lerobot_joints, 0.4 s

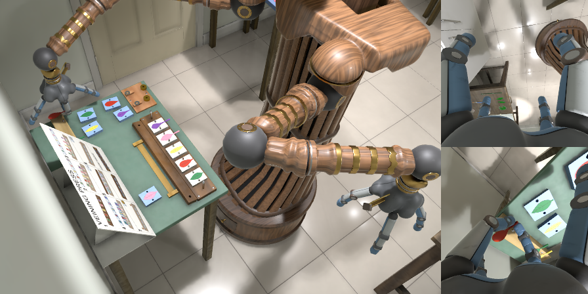R joints 43 93 -110 68 100 -72 -72, 820 -395 59, 0 0 -100, -10 99 0, 3, tips 0 -11 179, 139 0 163, 0 11 179, -140 0 163. L joints 15 107 72 132 -115 -91 -17, 148 626 346, 0 0 -100, 68 -74 0, 195, tips 0 110 179, 110 0 179, 0 -110 179, -110 0 179. Torso joints 280. Camera 831 803 1383, -31 -47 -83, -88 48 6
{"right_j1.pos": 42.6, "right_j2.pos": 92.6, "right_j3.pos": -110.2, "right_j4.pos": 68.2, "right_j5.pos": 100.0, "right_j6.pos": -72.1, "right_j7.pos": -72.3, "right_grip.pos": 1, "right_thumb_x.pos": 0.0, "right_thumb_y.pos": -11.5, "right_thumb_z.pos": 179.1, "right_index_x.pos": 139.4, "right_index_y.pos": 0.0, "right_index_z.pos": 163.0, "right_middle_x.pos": -0.3, "right_middle_y.pos": 10.9, "right_middle_z.pos": 179.5, "right_ring_x.pos": -139.5, "right_ring_y.pos": 0.0, "right_ring_z.pos": 162.9, "left_j1.pos": 14.6, "left_j2.pos": 107.4, "left_j3.pos": 71.9, "left_j4.pos": 132.2, "left_j5.pos": -114.8, "left_j6.pos": -91.2, "left_j7.pos": -17.1, "left_grip.pos": 100, "left_thumb_x.pos": 0.0, "left_thumb_y.pos": 109.8, "left_thumb_z.pos": 178.8, "left_index_x.pos": 109.8, "left_index_y.pos": 0.0, "left_index_z.pos": 178.8, "left_middle_x.pos": 0.0, "left_middle_y.pos": -109.9, "left_middle_z.pos": 178.8, "left_ring_x.pos": -109.8, "left_ring_y.pos": 0.0, "left_ring_z.pos": 178.8, "t1.pos": 279.9}

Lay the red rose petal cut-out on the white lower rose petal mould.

{"right_j1.pos": 46.3, "right_j2.pos": 96.0, "right_j3.pos": -109.9, "right_j4.pos": 81.8, "right_j5.pos": 98.9, "right_j6.pos": -71.1, "right_j7.pos": -62.9, "right_grip.pos": 0, "right_thumb_x.pos": 0.0, "right_thumb_y.pos": -10.0, "right_thumb_z.pos": 178.1, "right_index_x.pos": 139.7, "right_index_y.pos": 0.0, "right_index_z.pos": 162.6, "right_middle_x.pos": -0.3, "right_middle_y.pos": 7.9, "right_middle_z.pos": 177.6, "right_ring_x.pos": -139.9, "right_ring_y.pos": 0.0, "right_ring_z.pos": 162.4, "left_j1.pos": 14.6, "left_j2.pos": 107.5, "left_j3.pos": 71.8, "left_j4.pos": 132.1, "left_j5.pos": -114.9, "left_j6.pos": -91.3, "left_j7.pos": -17.1, "left_grip.pos": 100, "left_thumb_x.pos": 0.0, "left_thumb_y.pos": 109.8, "left_thumb_z.pos": 178.8, "left_index_x.pos": 109.9, "left_index_y.pos": 0.0, "left_index_z.pos": 178.8, "left_middle_x.pos": 0.0, "left_middle_y.pos": -109.9, "left_middle_z.pos": 178.8, "left_ring_x.pos": -109.9, "left_ring_y.pos": 0.0, "left_ring_z.pos": 178.8, "t1.pos": 278.6}
